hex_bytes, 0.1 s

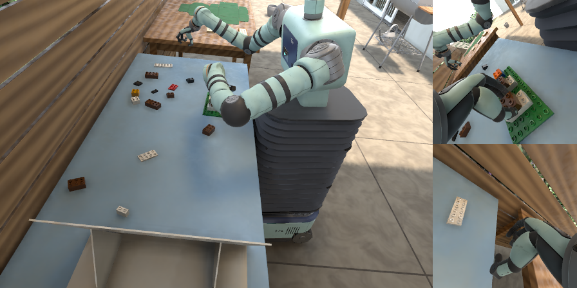R -121 617 1549, 0 100 0, -86 0 51, 27, tips 13 12 91, 13 66 91, 5 37 62. L 54 661 1064, 0 100 0, -8 0 -100, 26, tips 13 -20 104, 18 -58 105, 3 -59 105. Base. Camera 1448, 6 65 76, 100 -9 0

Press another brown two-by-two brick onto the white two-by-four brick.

800800800800800800AA98008008008008008008008008007F680081F800800800DC48147D47E57F08157EA8098177FD800800800
